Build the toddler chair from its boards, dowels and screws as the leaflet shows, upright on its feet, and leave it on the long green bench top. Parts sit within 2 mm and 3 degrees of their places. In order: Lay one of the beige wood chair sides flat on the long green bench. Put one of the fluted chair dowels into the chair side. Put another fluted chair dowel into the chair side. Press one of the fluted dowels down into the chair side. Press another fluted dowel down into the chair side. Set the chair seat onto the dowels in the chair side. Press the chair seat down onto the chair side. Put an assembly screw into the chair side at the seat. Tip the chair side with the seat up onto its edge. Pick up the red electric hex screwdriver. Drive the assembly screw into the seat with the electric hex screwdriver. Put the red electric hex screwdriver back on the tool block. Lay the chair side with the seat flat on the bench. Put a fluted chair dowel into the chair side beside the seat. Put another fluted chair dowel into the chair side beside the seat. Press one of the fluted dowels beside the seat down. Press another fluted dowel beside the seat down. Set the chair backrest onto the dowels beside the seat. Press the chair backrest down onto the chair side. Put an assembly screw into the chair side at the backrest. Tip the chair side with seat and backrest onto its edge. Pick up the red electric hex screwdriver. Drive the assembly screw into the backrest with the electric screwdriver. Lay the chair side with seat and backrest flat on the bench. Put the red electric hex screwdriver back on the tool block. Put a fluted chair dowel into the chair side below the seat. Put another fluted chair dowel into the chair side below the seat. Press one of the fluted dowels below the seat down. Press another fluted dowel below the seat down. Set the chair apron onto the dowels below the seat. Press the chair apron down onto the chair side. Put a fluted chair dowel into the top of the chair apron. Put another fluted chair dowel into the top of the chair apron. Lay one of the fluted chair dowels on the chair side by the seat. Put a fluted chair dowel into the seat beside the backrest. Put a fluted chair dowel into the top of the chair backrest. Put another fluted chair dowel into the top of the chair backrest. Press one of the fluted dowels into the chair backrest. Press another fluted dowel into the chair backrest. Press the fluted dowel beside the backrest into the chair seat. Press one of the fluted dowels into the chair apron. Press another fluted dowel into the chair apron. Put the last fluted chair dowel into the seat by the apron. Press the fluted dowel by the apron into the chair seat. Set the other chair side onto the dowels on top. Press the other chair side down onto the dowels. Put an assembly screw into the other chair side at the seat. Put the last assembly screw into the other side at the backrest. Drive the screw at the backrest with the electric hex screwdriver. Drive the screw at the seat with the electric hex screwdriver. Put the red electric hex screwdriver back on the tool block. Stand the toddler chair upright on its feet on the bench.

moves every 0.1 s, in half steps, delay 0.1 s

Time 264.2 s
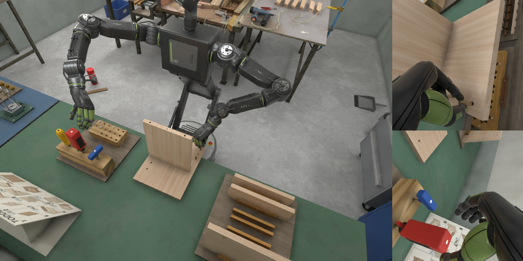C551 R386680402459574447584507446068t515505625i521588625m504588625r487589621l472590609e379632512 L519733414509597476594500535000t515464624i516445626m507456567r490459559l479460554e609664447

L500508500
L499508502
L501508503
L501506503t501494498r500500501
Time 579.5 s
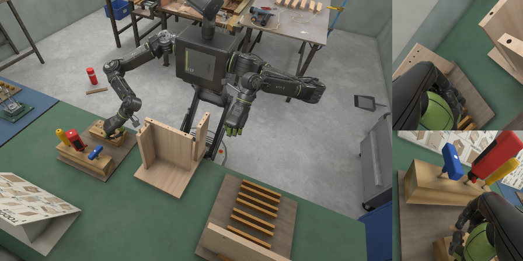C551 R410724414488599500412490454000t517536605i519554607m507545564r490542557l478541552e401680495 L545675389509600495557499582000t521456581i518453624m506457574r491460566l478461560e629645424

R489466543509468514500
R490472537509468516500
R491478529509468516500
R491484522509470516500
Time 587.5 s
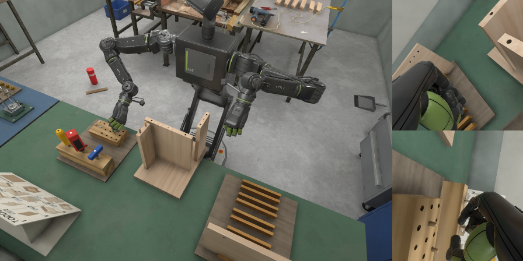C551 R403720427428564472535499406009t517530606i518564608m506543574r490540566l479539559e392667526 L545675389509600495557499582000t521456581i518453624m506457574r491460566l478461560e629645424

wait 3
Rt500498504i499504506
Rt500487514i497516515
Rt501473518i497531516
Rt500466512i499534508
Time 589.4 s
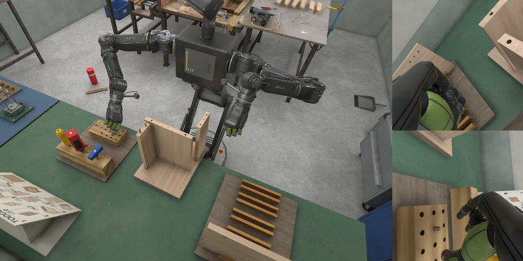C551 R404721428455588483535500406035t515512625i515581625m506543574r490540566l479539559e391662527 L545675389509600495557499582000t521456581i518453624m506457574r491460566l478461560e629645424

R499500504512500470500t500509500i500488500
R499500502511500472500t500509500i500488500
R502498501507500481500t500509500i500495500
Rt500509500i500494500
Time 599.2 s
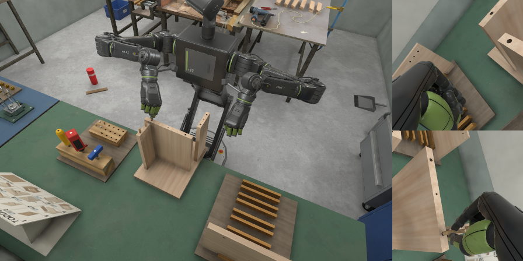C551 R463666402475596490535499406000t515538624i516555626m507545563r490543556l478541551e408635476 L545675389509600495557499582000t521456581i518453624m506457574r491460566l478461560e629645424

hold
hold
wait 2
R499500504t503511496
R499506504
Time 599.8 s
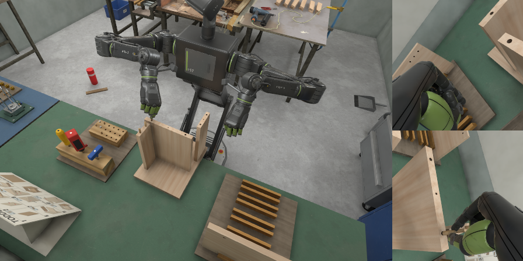C551 R463666402475596490535499406000t515538624i516555626m507545563r490543556l478541551e408635477 L545675389509600495557499582000t521456581i518453624m506457574r491460566l478461560e629645424

R499510504
R499510504
R499510504
R499510504
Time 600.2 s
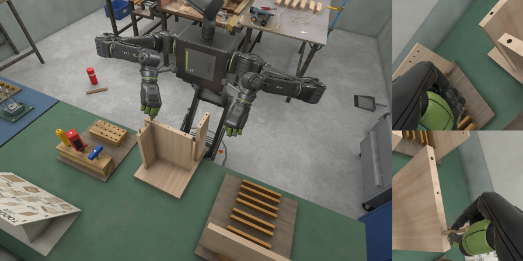C551 R463667402475596490535499406000t516538624i516556626m507545563r490543556l478541551e408636477 L545675389508600495557499582000t521456581i518453624m506457574r491460566l478461560e629645424

hold
hold
hold
Rt501505499i501494499
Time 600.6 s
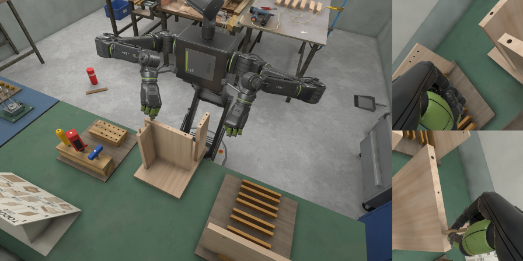C551 R463668402475596490535499406000t516538624i516556626m507545563r490543556l478541551e408637477 L545675389509600495557499582000t521456581i518453624m506457574r491460566l478461560e629645424

Rt499500500i500499500
Rt500498500i500502500
Rt500493500i499508500m500500502r500499502l500500501
Rt500493500m500499505
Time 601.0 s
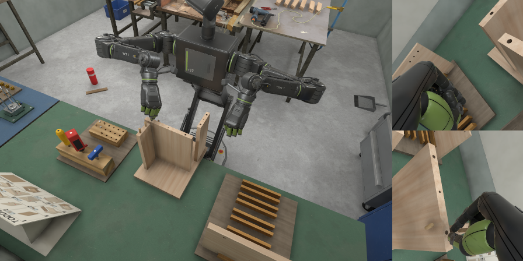C551 R463669402475596490535500406000t516538624i516556626m507545563r490543556l478541551e408637477 L545676389509600495557499582000t521456581i518453624m506457574r491460566l478461560e629645424

Rm500499504r500498506l501498505
Rt499498501m500499506r500499504l501499503
Rm500500504l501498504
R492486503m500501504r500500502l501499503
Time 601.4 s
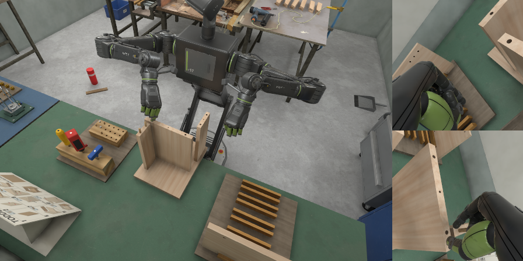C551 R463669403475596490535499406006t515532624i516562626m507543569r490541562l478540555e408637477 L545675389509600495557499582000t521456581i518453624m506457574r491460566l478461560e629645424

R482466508m500500502
R458464518m499500502r500500502l500500502
R429484532m499500502r500500502
R409506539m500500502r500500502l500500501e454518572
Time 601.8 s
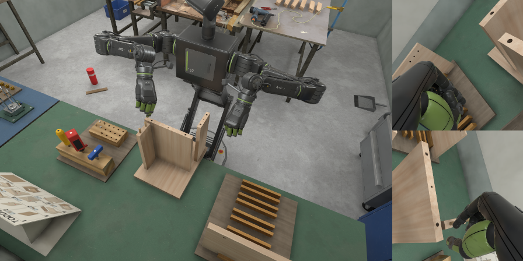C551 R457664405475596490535499406006t515532625i516562626m506544572r490541564l479539558e406636480 L545676389508600495557499582000t521456581i518453624m506457574r491460566l478461560e629645424

R403516538e456522577
R403522537
R410532535
R416542533
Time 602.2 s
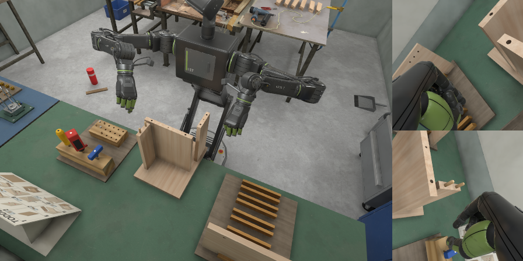C551 R436668413476597490535499406006t515532625i516562626m507543574r490541565l478539559e397641496 L545675389509600495557499582000t521456581i518453624m506457574r491460566l478461560e629645424

R422554529
R429566527
R434574525
R437578522
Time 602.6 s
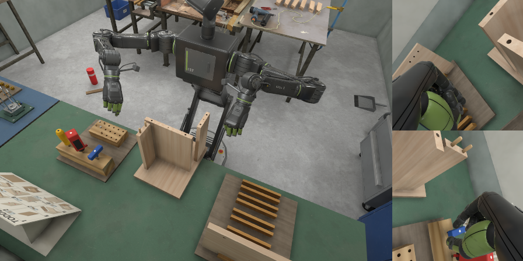C551 R420681418476597490535499406006t515532625i516562626m507543574r490541565l478539559e392649511 L545675389509600495557499582000t521456581i518453624m506457574r491460566l478461560e629645424

R440578521e495522543
R440578521e499518540
R440578521
R442578522
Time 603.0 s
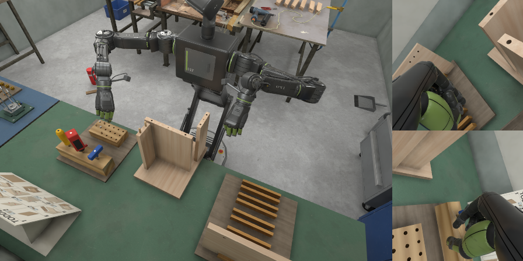C551 R406698423476597490535499406006t515532625i516562626m507543574r490541565l478539559e391654521 L545675389509600495557499582000t521456581i518453624m506457574r491460566l478461560e629645424

R442578522
R441578519
R441578519
R454560518501500503500
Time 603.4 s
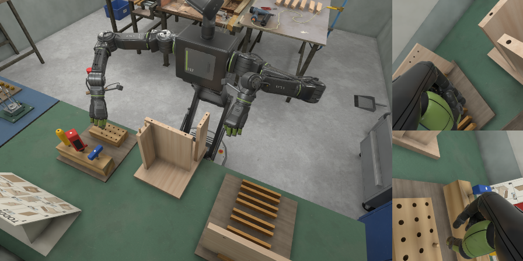C551 R393716427476597490535499406006t515532625i516562626m507543574r490541565l478539559e391659527 L545675389509600495557499582000t521456581i518453624m506457574r491460566l478461560e629645424

R478528511
hold
hold
hold
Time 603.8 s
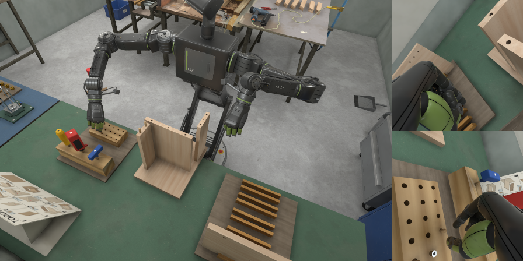C551 R389722428475596491535500406006t515532625i516562626m507543574r490541565l478539559e391661528 L545675389509600495557499582000t521456581i518453624m506457574r491460566l478461560e629645424

hold
R503498499
R505498498
hold
hold
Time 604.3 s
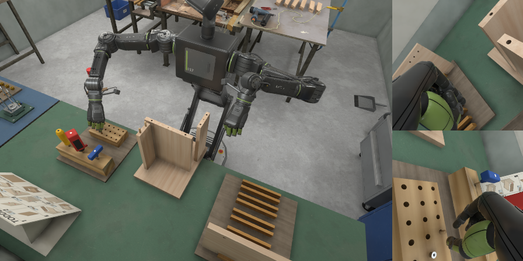C551 R389722428475596491535500406006t515532625i516562626m507543574r490541565l478539559e391661528 L545675389509600495557499582000t521456581i518453624m506457574r491460566l478461560e629645424

hold
hold
R501500503
hold
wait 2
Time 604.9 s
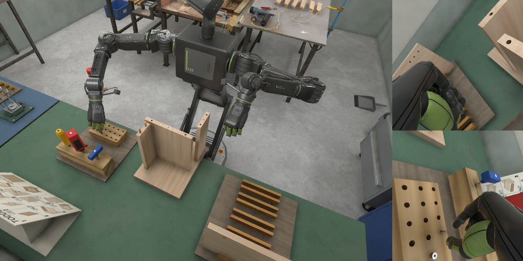C551 R389722428475596491535500406006t515532625i516562626m507543574r490541565l478539559e391661528 L545675389509600495557499582000t521456581i518453624m506457574r491460566l478461560e629645424

hold
hold
R500498500
hold
R503498499
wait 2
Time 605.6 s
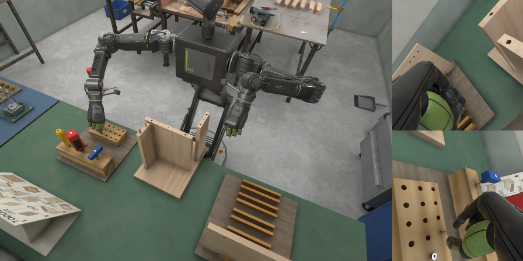C551 R389722428475596491535500406006t515532625i516562626m507543574r490541565l478539559e391661527 L545675389509600495557499582000t521456581i518453624m506457574r491460566l478461560e629645424

R501498503
hold
hold
hold
hold
hold
R501498503
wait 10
R500512500
R502524501
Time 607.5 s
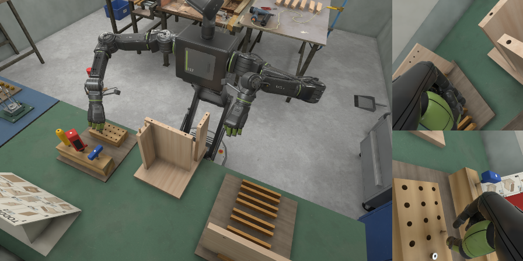C551 R389722428475596491535500406006t515532625i516562626m507543574r490541565l478539559e391661527 L545675389509600495557499582000t521456581i518453624m506457574r491460566l478461560e629645424

R501526503
R501520503
R502512501
R502502501
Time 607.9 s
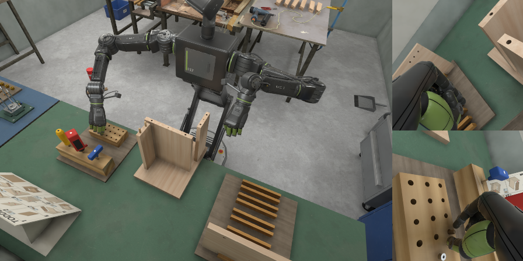C551 R389728428475596491535500406006t515532625i516562626m507543574r490541565l478539559e391663527 L545675389509600495557499582000t521456581i518453624m506457574r491460566l478461560e629645424

hold
hold
Rt500507500i501494500
hold
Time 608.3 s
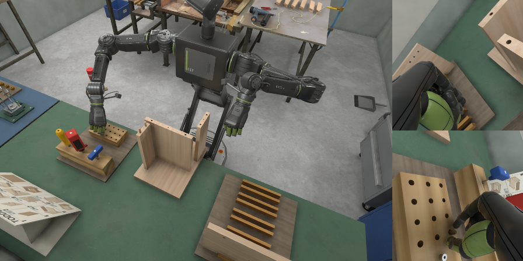C551 R389728428475596491535500406006t515532625i516562626m507543574r490541565l478539559e392663526 L545675389509600495557499582000t521456581i518453624m506457574r491460566l478461560e629645424

Rt500507499i501493499
Rt500507499i500494499
Rt500505498i500495498
Rt501507498i501493498m500500497r500500498l501501498
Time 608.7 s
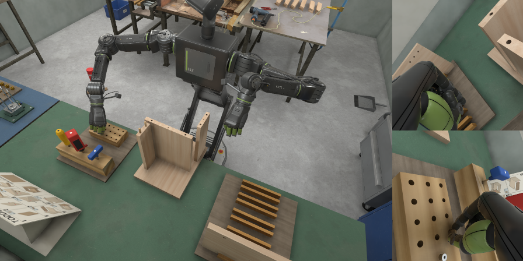C551 R389728428475596491535500406000t515538625i516557626m507543574r490541565l478539559e391663526 L545675389509600495557499582000t521456581i518453624m506457574r491460566l478461560e629645424

Rr500500497
Rm500500497l501500497
Rm500500497r500500497l500500498
hold
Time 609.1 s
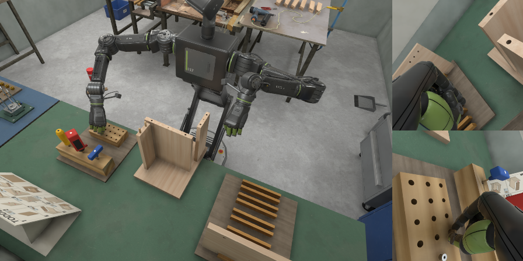C551 R389728428475596491535500406000t515538625i516557626m507544571r490541563l479539556e391663526 L545675389509600495557499582000t521456581i518453624m506457574r491460566l478461560e629645424

Rm500500497r500500497l500501498
hold
hold
hold
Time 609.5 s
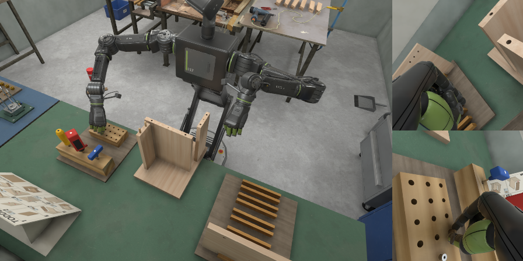C551 R389728428475596491535500406000t515538625i516557626m507544568r490541560l479540554e391663526 L545675389509600495557499582000t521456581i518453624m506457574r491460566l478461560e629645424

R502496501
R502488501
R501486503
R501490503
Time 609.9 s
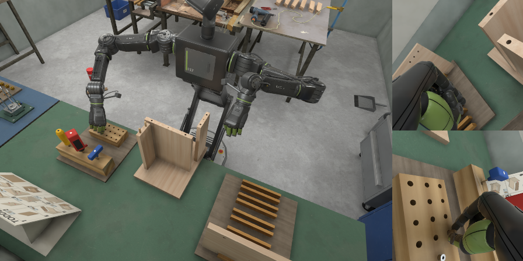C551 R389727428475596491535500406000t515538625i516557626m507544567r490541559l479540554e391663527 L545675389509600495557499582000t521456581i518453624m506457574r491460566l478461560e629645424

hold
hold
hold
hold
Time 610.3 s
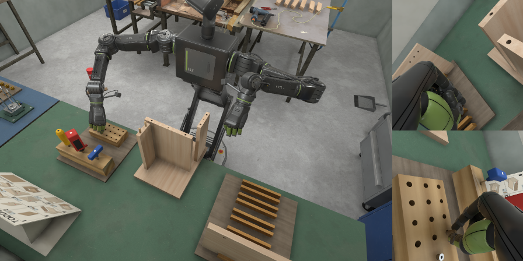C551 R389726428475596491535500406000t515538625i516557626m507544567r490541559l479540554e391662527 L545675389509600495557499582000t521456581i518453624m506457574r491460566l478461560e629645424

hold
Rt500504499i500496499m500500499r500501500
Rt500501500i500499500m500500499r500501500
Rt500498500i500502500m500500501r500499500
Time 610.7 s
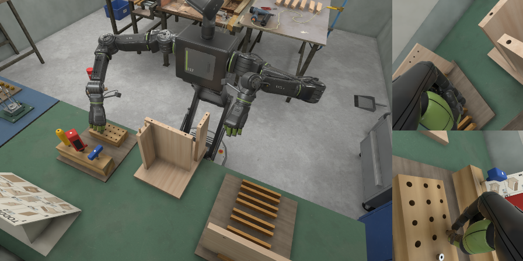C551 R389726428475596491535500406000t515538625i516557626m507544567r490541559l479540554e391662527 L545675389509600495557499582000t521456581i518453624m506457574r491460566l478461560e629645424

Rt500496500i500504500m500500501r500499500
Rt500493499i499507499m500500502r500499501l500500501
Ri499505499m500500502r500500502l500500502
Rt500497500i499502500m500500502
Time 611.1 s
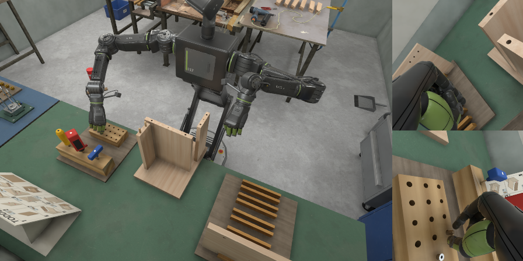C551 R389726428475596491535500406004t515534625i516561626m507544568r490540560l479540554e391662527 L545675389509600495557499582000t521456581i518453624m506457574r491460566l478461560e629645424

Rm500500502r500500502l500500502
R501492503i500499500m500500502r500500502
R499476502m500500502r500500502l500500502
R500468500m499500502r500500502
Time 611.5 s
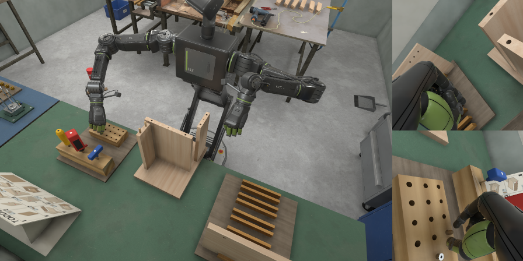C551 R389725428475596491535500406008t515531625i515563626m507544571r490540563l478540557e391662527 L545675389509600495557499582000t521456581i518453624m506457574r491460566l478461560e629645424

R502480501m499500502r500500502
Rm500500502r500500502l500500501
Rl501499502
Rm500500501
R499502502
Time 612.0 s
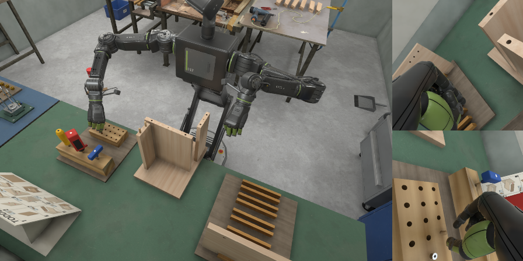C551 R389722428475596491535500406007t515531625i515562625m507544574r490540566l479539559e391661527 L545675389509600495557499582000t521456581i518453624m506457574r491460566l478461560e629645424

R499514502
R502524501e500500496
R502526501
R502518501
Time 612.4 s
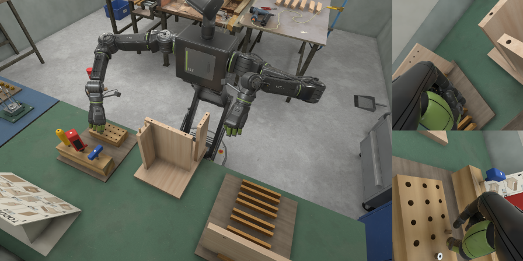C551 R389726428475596491535500406007t515531625i515562625m506543574r491540566l479539560e391662527 L545675389509600495557499582000t521456581i518453624m506457574r491460566l478461560e629645424

hold
hold
hold
Rt500507500i500495500
hold
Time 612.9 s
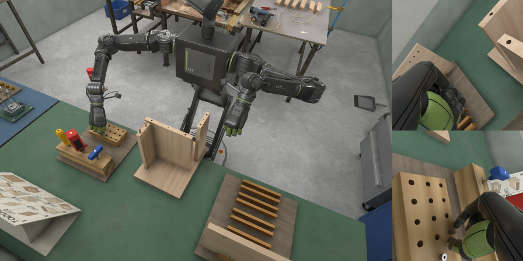C551 R389728428475596491535500406007t515531625i515562625m506543574r491540566l479539560e391662526 L545675389509600495557499582000t521456581i518453624m506457574r491460566l478461560e629645424

Rt500507500i501495500
Rt500506499i501494500
Rt500502499i500498500
Rt501506498i501494498m500500499r500500499l500500499
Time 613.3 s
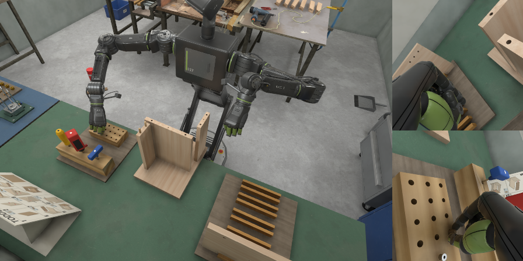C551 R389728428475596491535500406000t515538625i516557626m506543574r491540566l479539560e391662526 L545675389509600495557499582000t521456581i518453624m506457574r491460566l478461560e629645424

Ri501494497m500500497r500500497l500500497
Rt501508498i501493498
Rm500500497r500500497l500500497
Rm500500497r500500497
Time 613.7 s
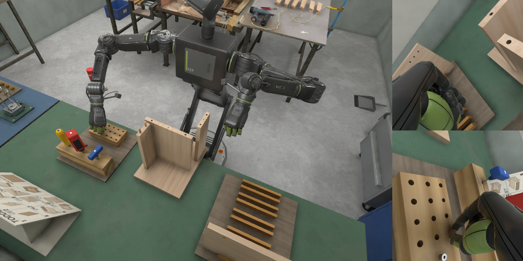C551 R389728428475596491535500406000t515538625i516557626m506544571r491540563l479539557e391662526 L545675389509600495557499582000t521456581i518453624m506457574r491460566l478461560e629645424

Rm500500497l500501498
hold
Rm500500497r499501498l500501498
hold
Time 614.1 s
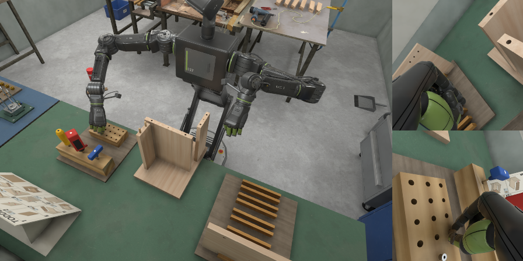C551 R389728428475596491535500406000t515538625i516557626m506544568r491540561l479540555e391662526 L545675389509600495557499582000t521456581i518453624m506457574r491460566l478461560e629645424

hold
hold
hold
R499490502
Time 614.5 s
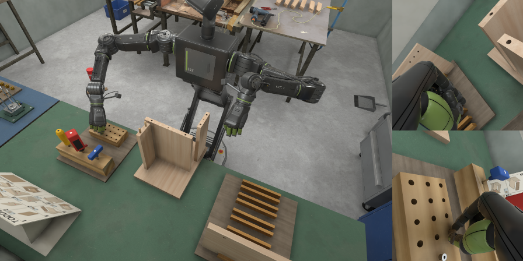C551 R389728428475596491535500406000t515538625i516557626m506544566r490541559l478541554e391662526 L545675389509600495557499582000t521456581i518453624m506457574r491460566l478461560e629645424

R499486502
R502488501
hold
hold
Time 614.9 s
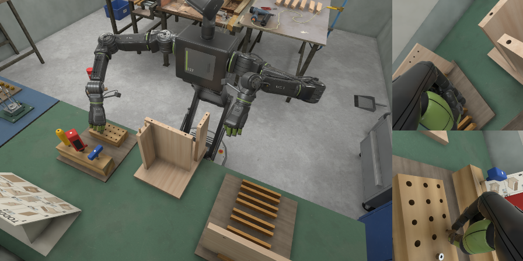C551 R389726428475596491535500406000t515538625i516557626m506544566r490541559l478541554e391662527 L545675389509600495557499582000t521456581i518453624m506457574r491460566l478461560e629645424

hold
hold
hold
hold
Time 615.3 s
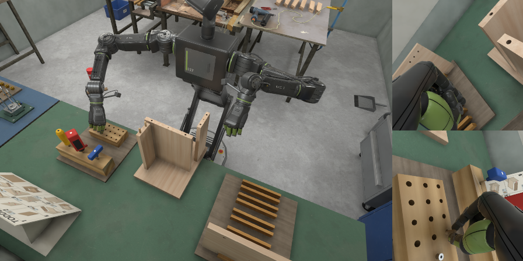C551 R389726428475596491535500406000t515538625i516557626m506544566r490541559l478541554e391662527 L545675389509600495557499582000t521456581i518453624m506457574r491460566l478461560e629645424

hold
hold
hold
hold
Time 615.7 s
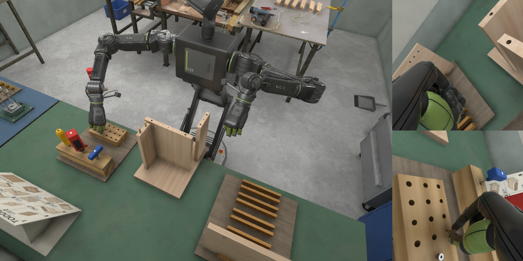C551 R389726428475596491535500406000t515538625i516557626m506544566r490541559l478541554e391662527 L545675389509600495557499582000t521456581i518453624m506457574r491460566l478461560e629645424

hold
hold
hold
hold
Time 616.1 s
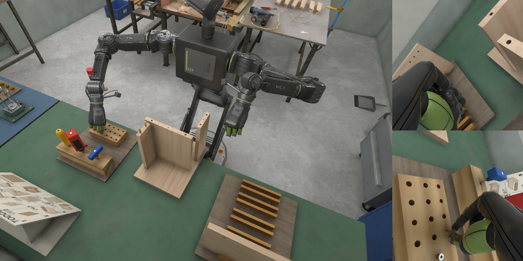C551 R389726428475596491535500406000t515538625i516557626m506544566r490541559l478541554e391662527 L545675389509600495557499582000t521456581i518453624m506457574r491460566l478461560e629645424

hold
hold
hold
hold
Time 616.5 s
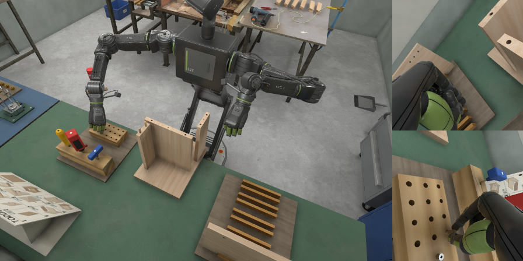C551 R389726428475596491535500406000t515538625i516557626m506544566r490541559l478541554e391662527 L545675389509600495557499582000t521456581i518453624m506457574r491460566l478461560e629645424

hold
hold
hold
hold
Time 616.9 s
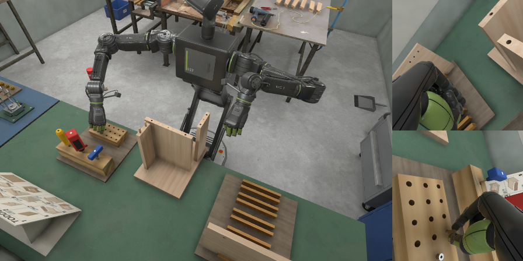C551 R389726428475596491535500406000t515538625i516557626m506544566r490541559l478541554e391662527 L545675389509600495557499582000t521456581i518453624m506457574r491460566l478461560e629645424

hold
hold
R501494503 L506498500500498500500
R501478503t501509497i502489496r500501499 L533498498500488500500
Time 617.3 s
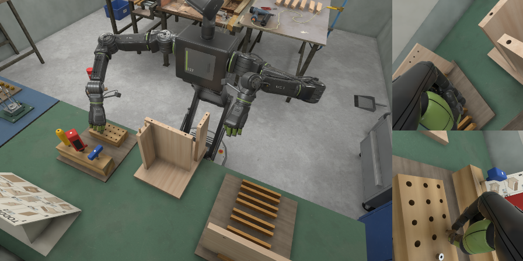C551 R389726428475596491535500406000t515538625i516557626m506544566r490541559l478541554e391662527 L545675389509600495557499582000t521456581i518453624m506457574r491460566l478461560e629645424

R502458501t501510497i502488496m500501498r500501498l500501498 L560496496500476500500
R515442495 L575496496500470500500
R532432491i502489496m500501498r500501498 L578498495500470500500
R550428483m500500498 L576498494500472500500
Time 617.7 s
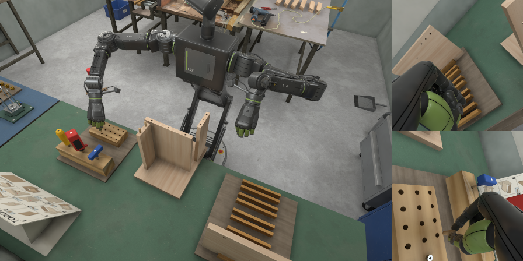C551 R391717427475596490535500406000t515538625i516556626m506545565r490542557l478542552e391660527 L557675388509600497542499591000t521456581i518453624m506457574r491460566l478461560e634647430

R563424478r500501499l500500499 L574498493498472499500
R568424476 L574498493498472499500
R570422476e498476462 L569498495500474500500
R570422476 L544496498501482498500
